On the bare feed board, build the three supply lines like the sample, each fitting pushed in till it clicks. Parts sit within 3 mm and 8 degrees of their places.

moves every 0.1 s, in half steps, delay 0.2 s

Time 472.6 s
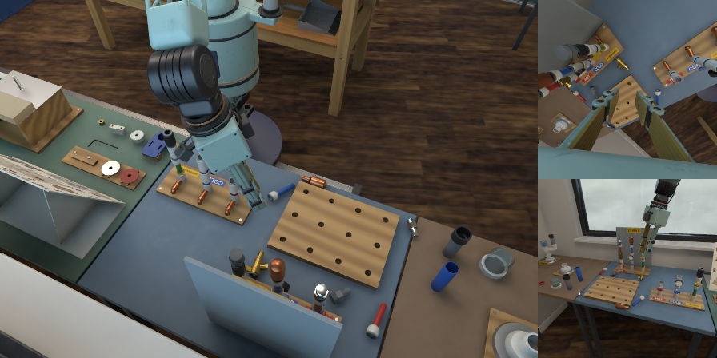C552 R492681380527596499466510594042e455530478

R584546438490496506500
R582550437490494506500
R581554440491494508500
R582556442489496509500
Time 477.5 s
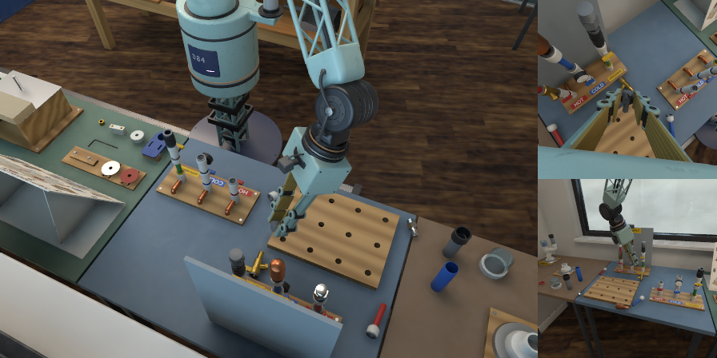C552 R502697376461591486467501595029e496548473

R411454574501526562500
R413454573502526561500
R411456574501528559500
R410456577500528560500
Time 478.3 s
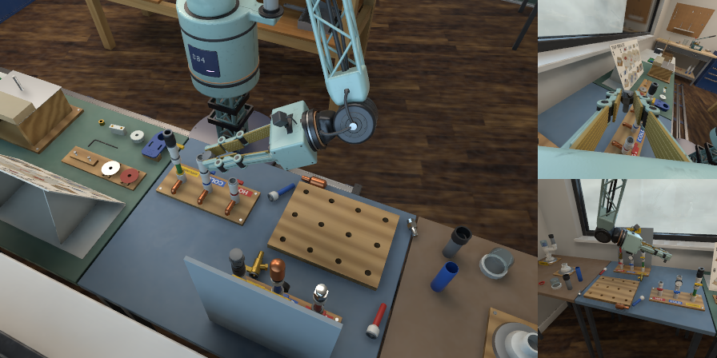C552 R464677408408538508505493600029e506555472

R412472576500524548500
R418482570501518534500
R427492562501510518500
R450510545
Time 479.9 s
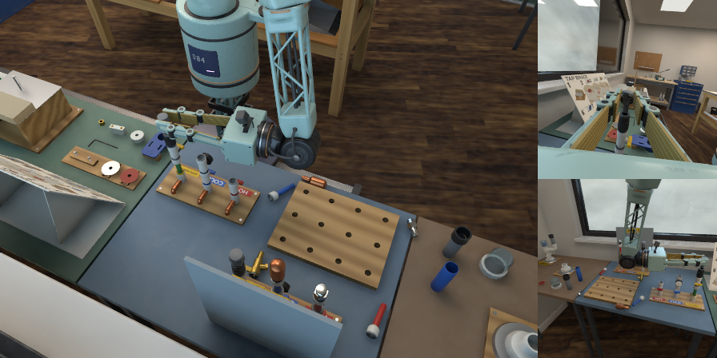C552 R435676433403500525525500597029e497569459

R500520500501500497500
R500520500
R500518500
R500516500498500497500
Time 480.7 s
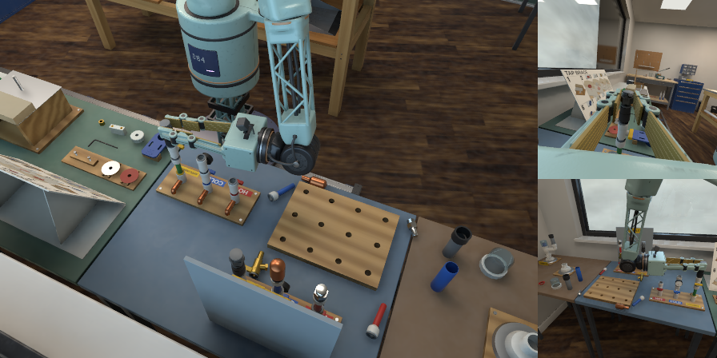C552 R435681434403500525525500597029e498573457

hold
hold
R500520500
hold
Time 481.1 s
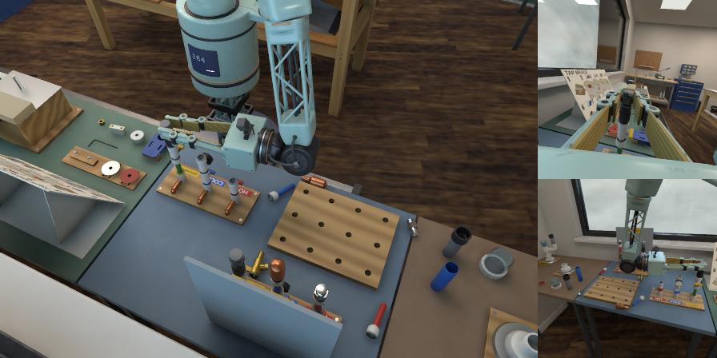C552 R435682433403501525525500597029e498574457

hold
R499514498499500494500
R499508498500500496500
R500504500501500497500
R500498500500500500500
hold
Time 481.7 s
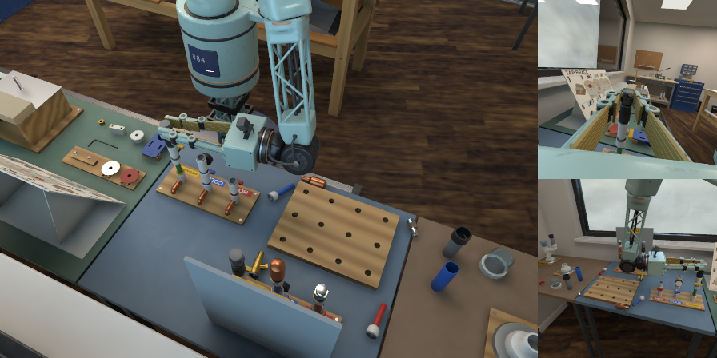C552 R435682433403501525525500597029e498573457

hold
hold
R500500500500500500515
hold
hold
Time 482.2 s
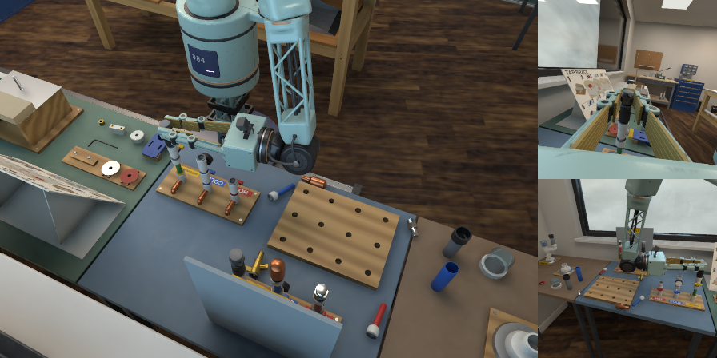C552 R435682433403501525525500597029e498573457

hold
R503500501
R506498499
R514494497
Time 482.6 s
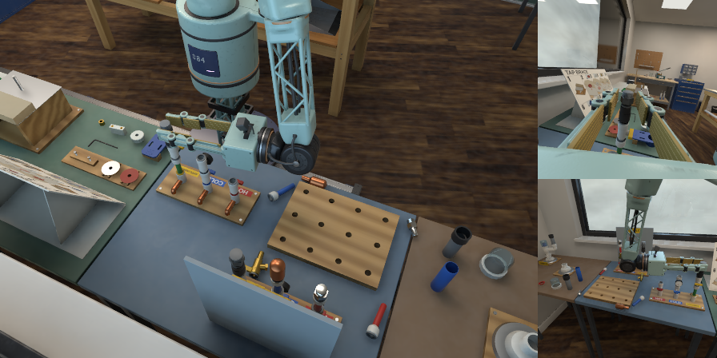C552 R435682433403501525525500597044e498573457

R532488491
R549482486497502499482
R561488477483512491500
R560496468467524482500
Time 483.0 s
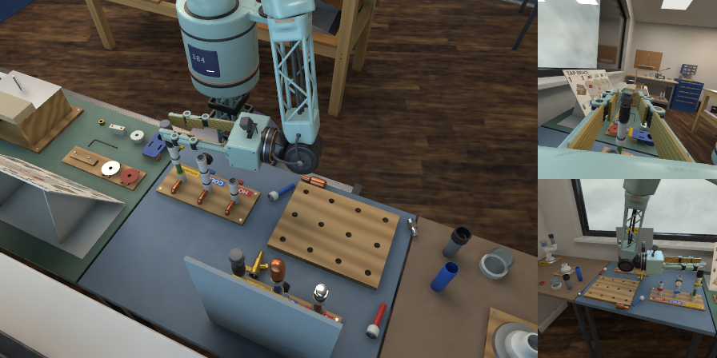C552 R438680433403501525525500597044e500573458

R557508458460530479500
R555518450459532477500
R552528445461532476500
R549530444458530475500
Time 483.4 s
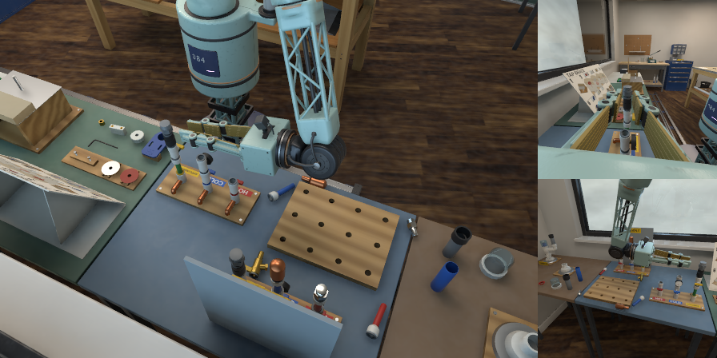C552 R451679426409517537539515591026e500570460

R549534444458530475500
R548538443458530475500
R546542439458530475500
R547542441458530475500
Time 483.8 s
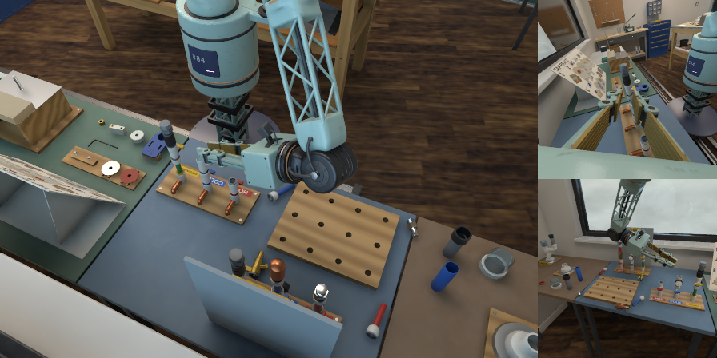C552 R463685414424544547562531572026e495571457

R544542440457530474500
R543544438456532472500
R544546440455532473500
R541548439455530473500
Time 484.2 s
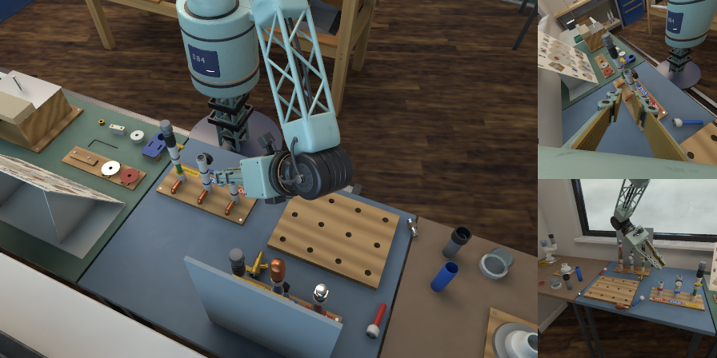C552 R473694402443568546581536546026e489570456

R541550442455530473500
R539550443456532472500
R537552444456532472500
R535552448455530473500
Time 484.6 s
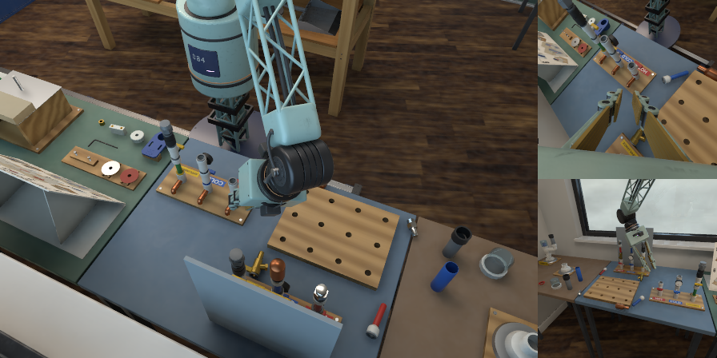C552 R482704389465588533594531515026e483565456

R528548456458528475500
R521542465462524478500
R515540473468520481500
R509532483474516483500
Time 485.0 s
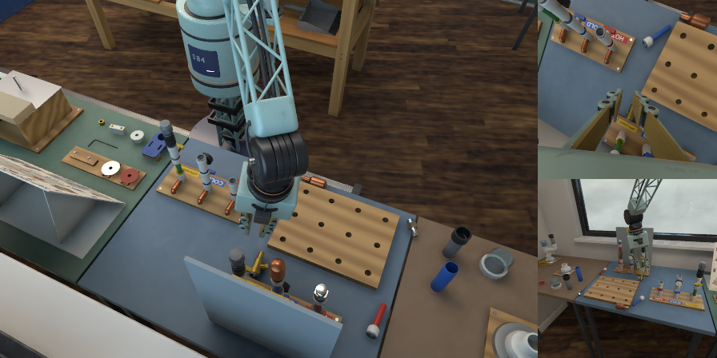C552 R490715379485598512598516487026e478559459

R504522491481510488500
R500516496489506493500
R500508500494504497500
R500502500496502498500
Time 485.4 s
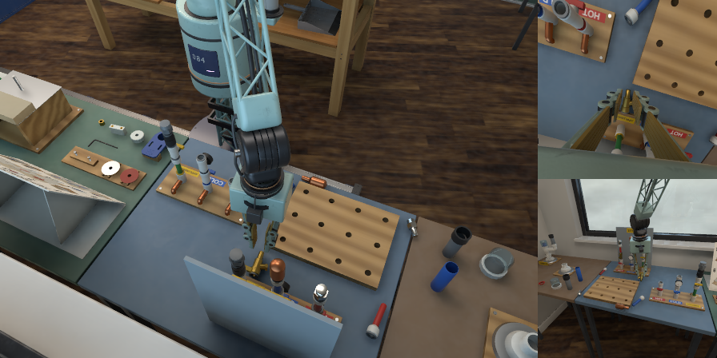C552 R492722375495600496597504474026e475555460

R500500500499500498500
hold
R500504500
R500514500
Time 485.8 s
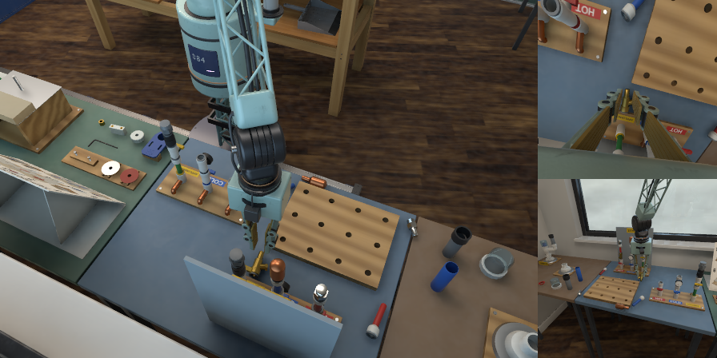C552 R492723374498600492596500472026e475554461

R500528500502500499500
R497540499
R497540499
R500534500
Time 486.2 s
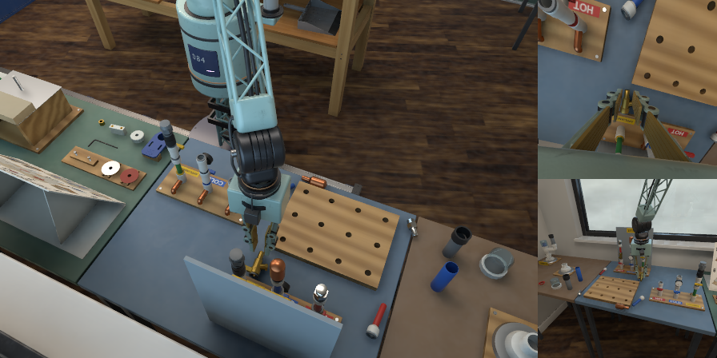C552 R492727374498600493596500472026e475557459

R500526500
R500516500
R500508500
R500504500
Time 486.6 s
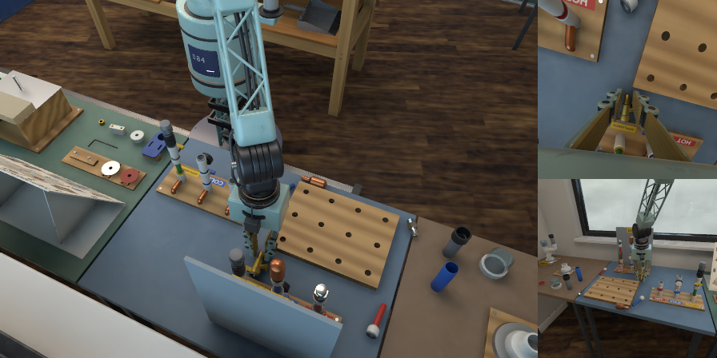C552 R492734374498600494596500472026e475562456

hold
hold
R500498500500500500474
hold
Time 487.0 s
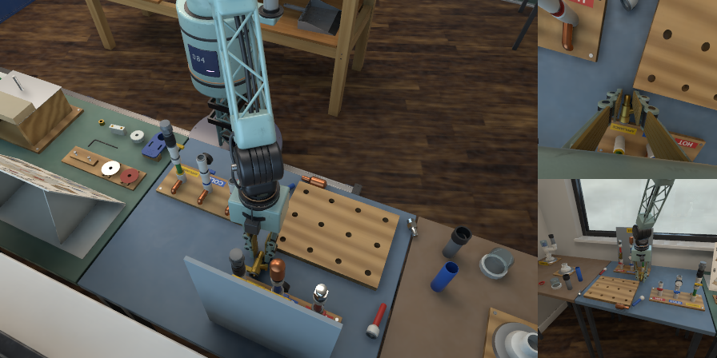C552 R492735374498600493596500472026e475562456

hold
hold
hold
hold
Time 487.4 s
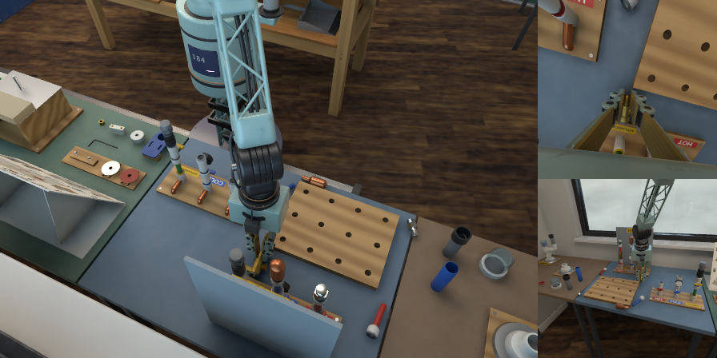C552 R492735374498600493596500472014e475562456

hold
hold
R500494500
R500482500500498500500
R498458501500492500500
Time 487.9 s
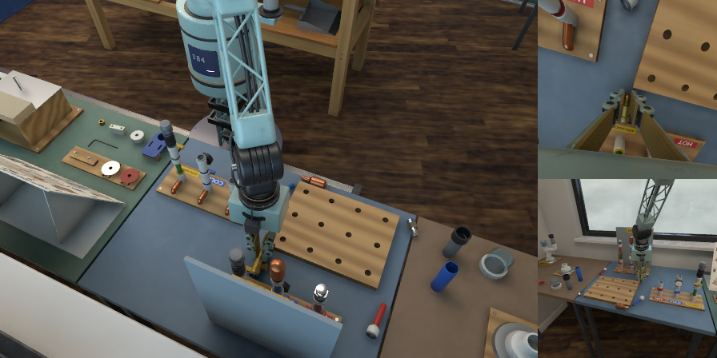C552 R492735374498600493596500472013e475562456

R494438501500482500500
R480438509500464500500
R466454513503450501500
R456470516503444501500
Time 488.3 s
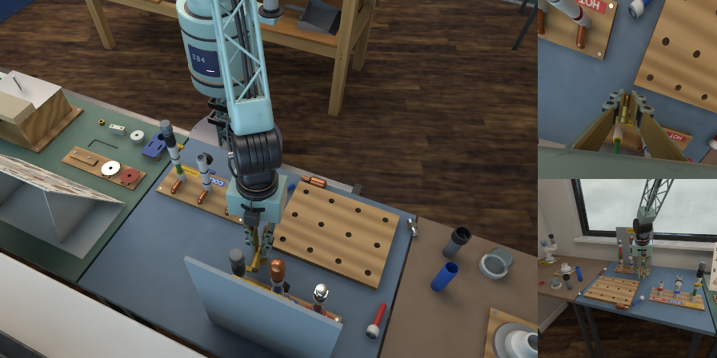C552 R491725374499600492598500482013e474557459

R453480518502444499500
R450488522500442500500
R449494520500442500500
R449500520501444502500
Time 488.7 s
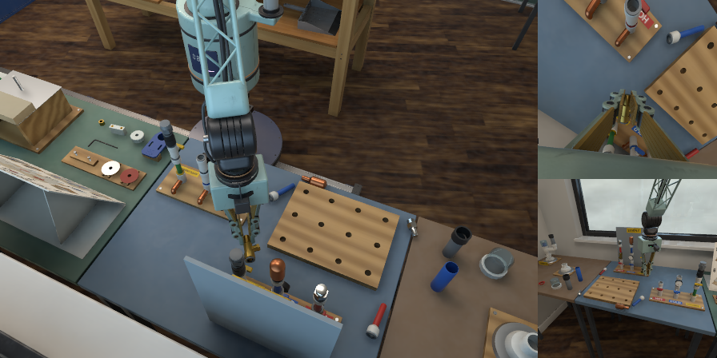C552 R481719378502600493597500524013e467549463

R447506521503444501500
R449512520501442502500
R449516520500442500500
R452524521500444500500
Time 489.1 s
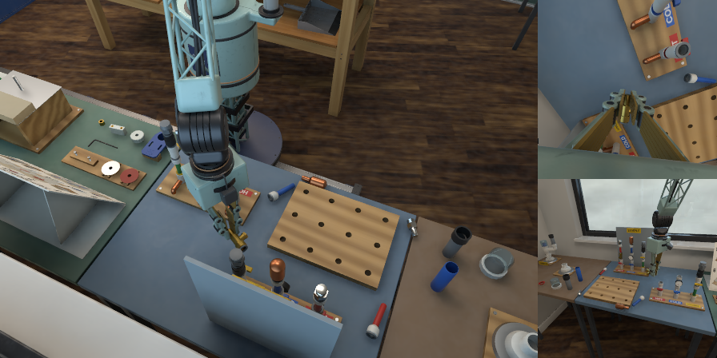C552 R470720383505600494578500563013e458546464

R454530517501446502500
R464540514501448502500
R474546510501454502500
R487542505500472500500
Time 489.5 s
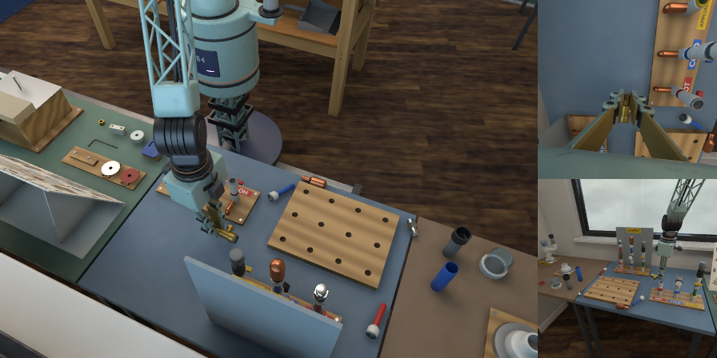C552 R460725387507600497545500589013e451547462

R497534502498488501500
R499522503
R501512502498498501516
R500504500
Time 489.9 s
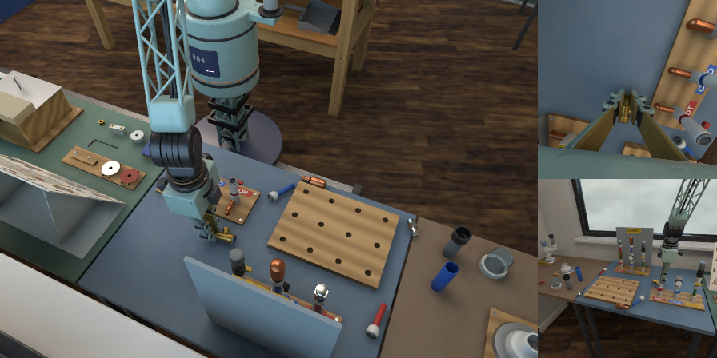C552 R458734388507600499528499596013e449553458

hold
hold
hold
hold
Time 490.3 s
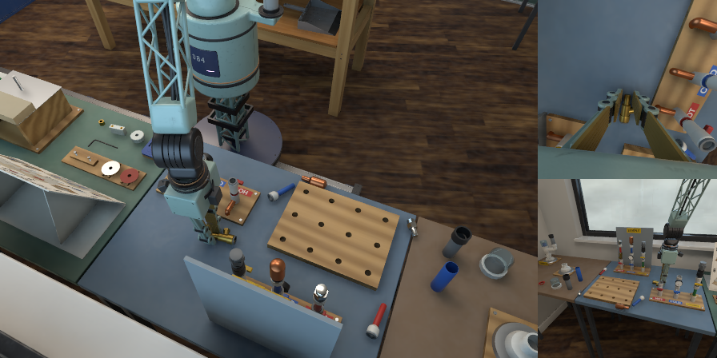C552 R458735388507600498528500596030e449554457

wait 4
R500494500
R500484500
R500462500501500502500
R502448499503500505511
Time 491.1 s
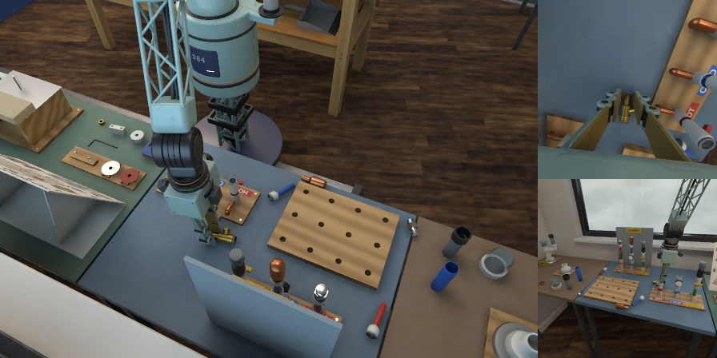C552 R458734388507600498528500596029e449554458

R511448499506500519500
R519460496512500532500
R529468490514500545500
R534472487516500556500
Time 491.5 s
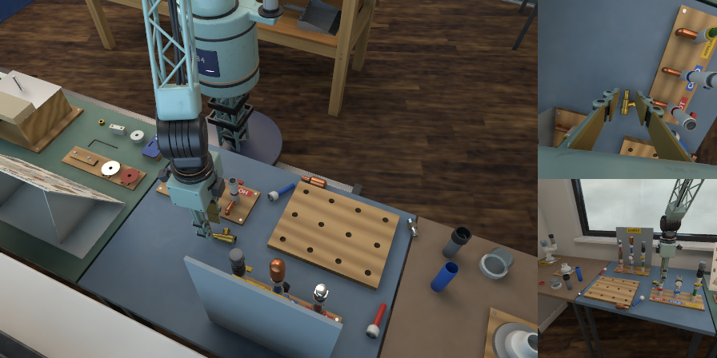C552 R459724388499600501528500596040e452549461

R540480486516500560500
R542488485516500560500
R540496486516498560500
R541502488515498558500
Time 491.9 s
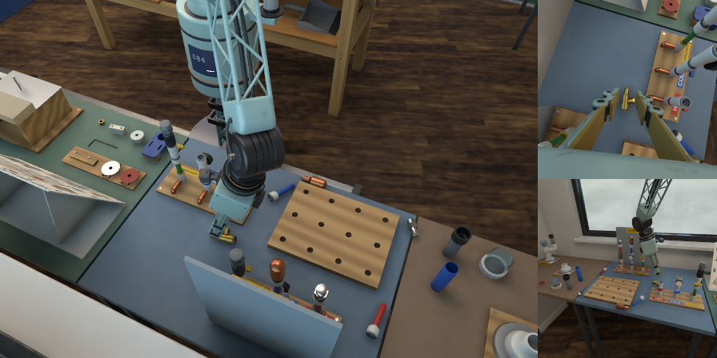C552 R466718385463592512528499596040e473557459

R536510491513498555500
R529516490513498550500
R522520494511498544500
R512524498508498539500
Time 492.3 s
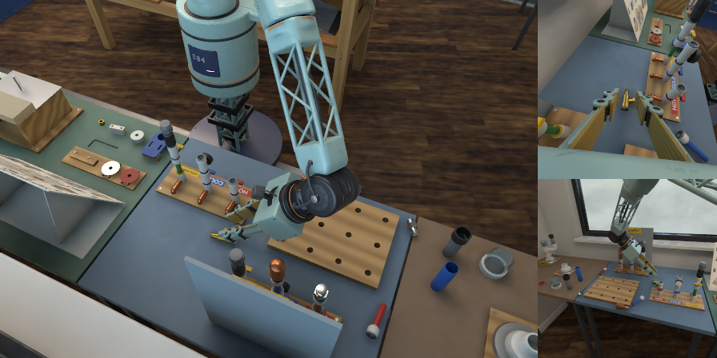C552 R474718383433571521528499596040e496581452

R505522501506498531500
R500522500505498520500
R498514501502500512500
hold
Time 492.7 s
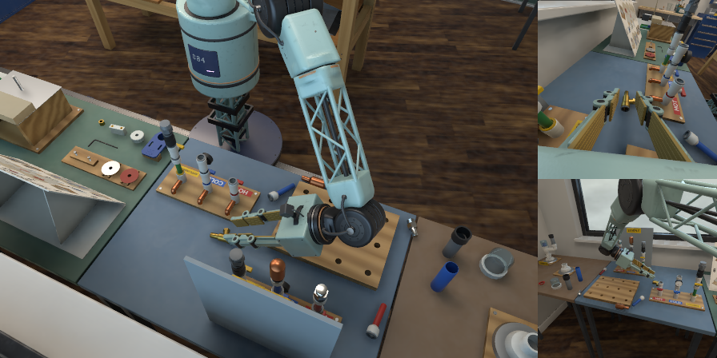C552 R477723382418552524528499596040e507606448

hold
hold
R498516501500498500500
R495528503500496500500
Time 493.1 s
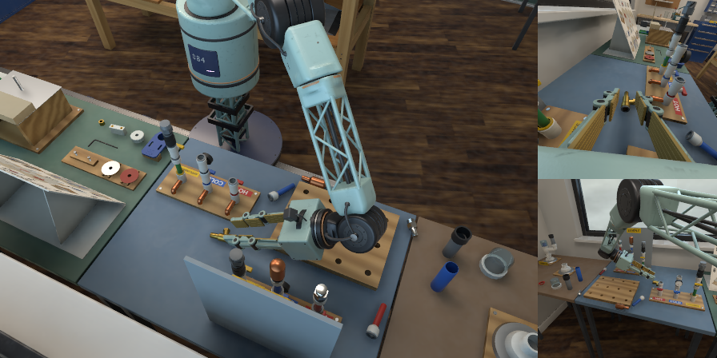C552 R477724382416549525528500596040e508612448

R492538502
R490538503500498500500
R492532502500498500500
R494522501
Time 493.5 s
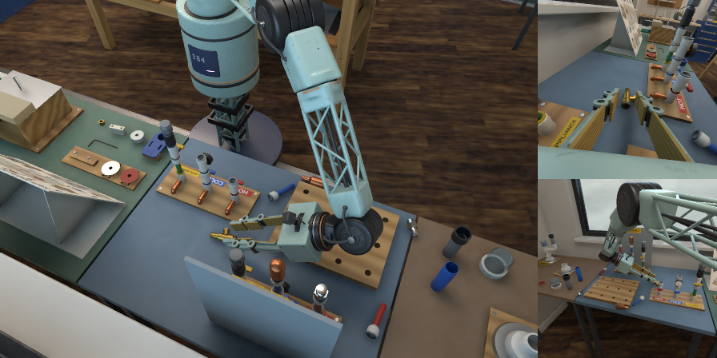C552 R476730383416549523527500596040e509614447

R498514501
R498510501
hold
hold
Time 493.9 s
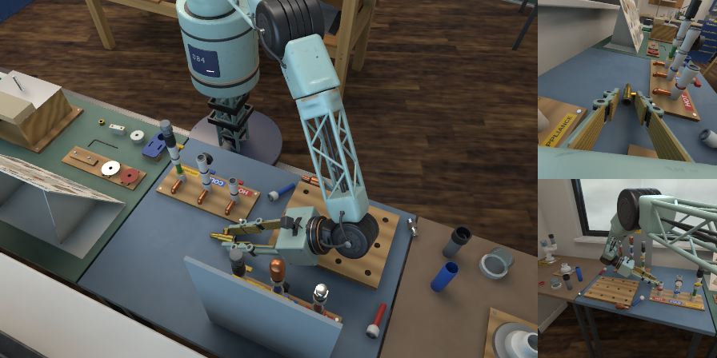C552 R474734383415548523526500597040e509618446

hold
R500500500500500500460
hold
hold
